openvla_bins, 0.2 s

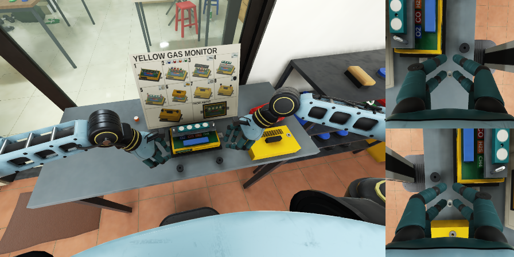R 143 52 539, -45 56 70, -17 -82 55, 9, tips 19 -13 131, 19 12 131, -19 14 132, -19 -13 131. L -104 92 513, 45 42 79, 20 81 -54, 9, tips 19 13 131, 19 -13 131, -19 -13 131, -19 14 132. Base. Head -11 56. Camera 550, 0 -56 -83

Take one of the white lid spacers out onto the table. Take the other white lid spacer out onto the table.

138 145 137 128 128 128 21 128 128 128 128 128 128 128 128 128 128 128 128 122 147 135 128 128 128 21 128 128 128 128 128 128 128 128 128 128 126 127 128 128 128 128 128
